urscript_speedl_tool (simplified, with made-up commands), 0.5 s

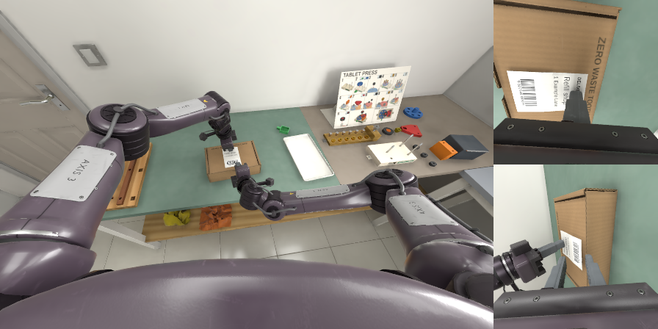R -34 579 390, -23 49 84, 13 87 -48, 31. L -79 604 524, 11 98 17, -21 -14 97, 0. Base. Head 0 54. Camera 694, 0 81 58, 100 0 0

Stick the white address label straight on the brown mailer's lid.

right: speedl(in_tool([0.143, -0.038, -0.052, -0.26, -0.18, -0.13]), a=5)
right: rq_move(115)
left: speedl(in_tool([0.000, -0.079, -0.005, 0.00, 0.00, 0.00]), a=5)
left: rq_move(255)
set_base([0.000, 0.000, 0.000])
set_head([0.00, 0.00])
